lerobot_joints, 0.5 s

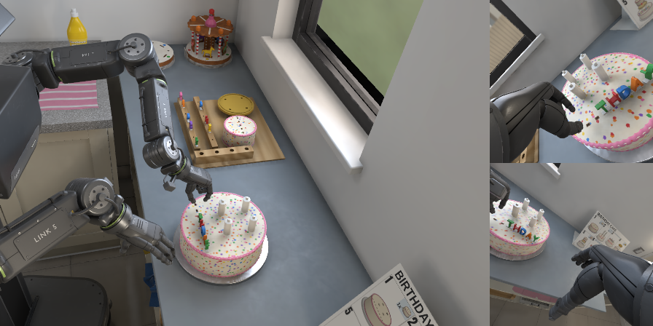R joints 130 72 -120 130 72 -69 62, 462 -261 1132, 0 0 -100, 100 0 0, 81, tips 13 -10 103, 18 89 104, 3 90 105, -11 90 102, -24 88 86. L joints 106 11 -118 95 63 -71 108, 565 0 1023, 4 -1 -100, -97 -25 -3, 11, tips 13 -23 104, 13 -56 106, 5 -37 62, -8 -34 55, -18 -33 50. Torso joints 783. Base. Camera 564 -818 1909, 10 74 -67, 99 -2 12
{"right_j1.pos": 129.8, "right_j2.pos": 71.9, "right_j3.pos": -119.9, "right_j4.pos": 130.2, "right_j5.pos": 72.1, "right_j6.pos": -68.8, "right_j7.pos": 61.6, "right_grip.pos": 100, "right_thumb_x.pos": 12.5, "right_thumb_y.pos": -10.4, "right_thumb_z.pos": 103.3, "right_index_x.pos": 17.7, "right_index_y.pos": 89.0, "right_index_z.pos": 104.3, "right_middle_x.pos": 3.3, "right_middle_y.pos": 89.6, "right_middle_z.pos": 105.3, "right_ring_x.pos": -10.5, "right_ring_y.pos": 89.9, "right_ring_z.pos": 102.2, "right_little_x.pos": -23.7, "right_little_y.pos": 87.8, "right_little_z.pos": 85.8, "left_j1.pos": 105.7, "left_j2.pos": 11.3, "left_j3.pos": -117.6, "left_j4.pos": 94.8, "left_j5.pos": 62.8, "left_j6.pos": -70.8, "left_j7.pos": 107.8, "left_grip.pos": 13, "left_thumb_x.pos": 12.7, "left_thumb_y.pos": -22.8, "left_thumb_z.pos": 104.5, "left_index_x.pos": 12.6, "left_index_y.pos": -55.8, "left_index_z.pos": 105.5, "left_middle_x.pos": 5.2, "left_middle_y.pos": -36.7, "left_middle_z.pos": 62.3, "left_ring_x.pos": -7.9, "left_ring_y.pos": -33.5, "left_ring_z.pos": 55.2, "left_little_x.pos": -18.3, "left_little_y.pos": -32.7, "left_little_z.pos": 50.0, "t1.pos": 783.4, "forward.pos": 0.0, "left.pos": 0.0, "turn_left.pos": 0.0}

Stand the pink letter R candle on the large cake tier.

{"right_j1.pos": 129.7, "right_j2.pos": 72.0, "right_j3.pos": -120.0, "right_j4.pos": 130.2, "right_j5.pos": 72.0, "right_j6.pos": -68.7, "right_j7.pos": 61.5, "right_grip.pos": 100, "right_thumb_x.pos": 12.5, "right_thumb_y.pos": -10.3, "right_thumb_z.pos": 103.3, "right_index_x.pos": 17.8, "right_index_y.pos": 89.0, "right_index_z.pos": 104.3, "right_middle_x.pos": 3.3, "right_middle_y.pos": 89.6, "right_middle_z.pos": 105.3, "right_ring_x.pos": -10.6, "right_ring_y.pos": 89.9, "right_ring_z.pos": 102.2, "right_little_x.pos": -23.7, "right_little_y.pos": 87.8, "right_little_z.pos": 85.8, "left_j1.pos": 110.8, "left_j2.pos": 35.5, "left_j3.pos": -125.4, "left_j4.pos": 113.3, "left_j5.pos": 54.7, "left_j6.pos": -66.0, "left_j7.pos": 105.4, "left_grip.pos": 13, "left_thumb_x.pos": 12.5, "left_thumb_y.pos": -22.9, "left_thumb_z.pos": 104.5, "left_index_x.pos": 12.4, "left_index_y.pos": -54.9, "left_index_z.pos": 105.8, "left_middle_x.pos": 4.7, "left_middle_y.pos": -36.2, "left_middle_z.pos": 61.9, "left_ring_x.pos": -7.9, "left_ring_y.pos": -34.1, "left_ring_z.pos": 55.0, "left_little_x.pos": -18.2, "left_little_y.pos": -32.7, "left_little_z.pos": 50.1, "t1.pos": 783.6, "forward.pos": 0.2, "left.pos": -0.2, "turn_left.pos": 0.0}
